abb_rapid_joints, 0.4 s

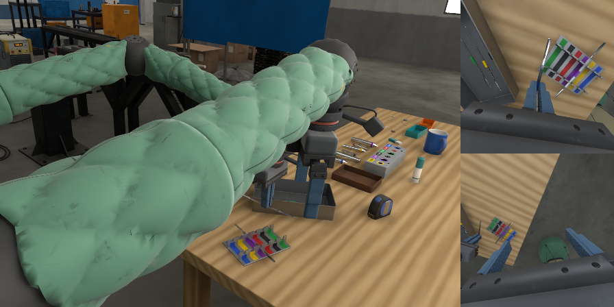R joints 105 12 -90 72 102 -97 61, 874 101 295, 0 0 -100, 0 -100 0, 110. L joints 110 53 -120 92 101 -76 1, 841 411 80, 1 1 -100, -57 -82 -1, 5. Torso joints 610. Camera 754 -448 601, -2 91 -41, 100 5 6
T_ROB_R: MoveAbsJ [104.6,12.0,-90.2,72.5,102.4,-96.7,61.1], vmax, fine, tool0;
T_ROB_R: g_MoveTo 110.0;
T_ROB_L: MoveAbsJ [109.8,52.9,-119.7,92.3,100.5,-75.7,0.5], vmax, fine, tool0;
T_ROB_L: g_MoveTo 4.9;
Set_torso [609.6];

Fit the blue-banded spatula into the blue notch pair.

T_ROB_R: MoveAbsJ [104.6,12.0,-90.2,72.5,102.3,-96.6,61.1], vmax, fine, tool0;
T_ROB_L: MoveAbsJ [109.7,51.2,-119.1,102.0,98.9,-74.1,-4.8], vmax, fine, tool0;
T_ROB_L: g_MoveTo 0.2;
Set_torso [610.6];
